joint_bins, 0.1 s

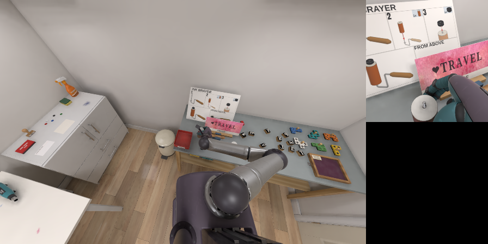R joints 63 111 57 117 1 -73 -30, 528 -2 118, 50 35 -79, 57 -82 0, 45, tips 15 17 124, 23 77 126, 6 76 125, -10 40 66, -21 39 60. Torso joints 885. Camera 15 151 961, 58 -1 -81, -2 -100 0

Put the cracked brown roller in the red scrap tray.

128 128 128 128 128 128 128 98 128 129 128 128 126 128 128 127 128 128 128 128 128 128 128 128
